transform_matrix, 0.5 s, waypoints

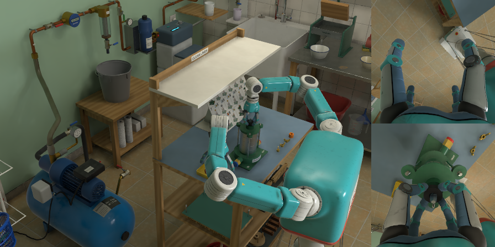R 459 -331 232, 1 0 -100, -92 40 0, 30, tips 0 -22 123, 22 0 122, 0 22 124, -21 0 123. L 416 179 312, 0 0 -100, 0 -100 0, 126, tips 0 73 123, 73 0 123, 0 -73 123, -73 0 123. Base. Camera -156 1532 1486, 39 -74 -55, -88 -47 0
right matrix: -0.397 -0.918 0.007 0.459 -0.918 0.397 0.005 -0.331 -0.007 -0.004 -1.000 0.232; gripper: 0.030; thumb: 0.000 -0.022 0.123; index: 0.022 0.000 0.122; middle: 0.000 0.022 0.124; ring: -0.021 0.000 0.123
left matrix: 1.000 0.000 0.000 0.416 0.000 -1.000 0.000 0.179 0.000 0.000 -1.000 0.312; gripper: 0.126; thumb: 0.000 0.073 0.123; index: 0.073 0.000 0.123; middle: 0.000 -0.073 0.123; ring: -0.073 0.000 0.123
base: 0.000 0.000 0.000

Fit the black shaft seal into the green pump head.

right matrix: -0.397 -0.918 0.003 0.459 -0.918 0.397 0.011 -0.331 -0.011 0.002 -1.000 0.224; gripper: 0.015; thumb: 0.000 -0.012 0.119; index: 0.010 0.000 0.117; middle: -0.002 0.007 0.118; ring: -0.006 0.000 0.116
left matrix: 1.000 0.000 0.000 0.417 0.000 -1.000 0.000 0.179 0.000 0.000 -1.000 0.312
